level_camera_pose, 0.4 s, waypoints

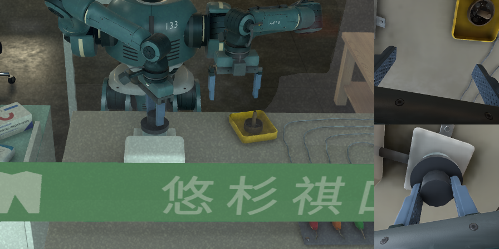R -53 921 1414, 0 100 0, -53 0 85, 40. L 157 862 1448, 1 100 -3, 99 0 15, 110. Base. Camera 1032, 2 56 83, 100 -4 0
R487730603500600500447500585040 L539715612501600497599500515110 B500500500

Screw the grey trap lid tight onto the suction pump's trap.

R487730603500600501500499600030
